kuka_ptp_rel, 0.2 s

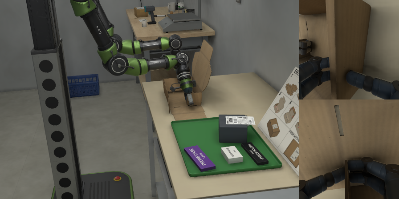R joints -18 15 74 -39 -94 -65, 566 -137 821, 19 2 -98, 6 100 3, 0, tips 0 -9 126, 12 4 126, -12 5 128. L joints -6 13 82 -2 -91 -86, 556 94 860, 3 -62 -79, 6 79 -61, 15, tips 0 5 116, 12 -28 134, -12 -27 134. Torso joints 701. Base. Camera 210 -1882 1589, 8 92 -38, 99 -11 -5

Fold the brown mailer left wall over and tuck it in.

L: PTP_REL {A1 -4.75, A2 0.82, A3 -0.18, A4 -10.50, A5 -2.96, A6 3.75}
L: GRIP(21.6)
L: SET_thumb({thumb_x 0.0, thumb_y 4.7, thumb_z 5.7})
L: SET_index({index_x 0.0, index_y -2.8, index_z 0.1})
L: SET_middle({middle_x 0.0, middle_y 3.9, middle_z -2.4})
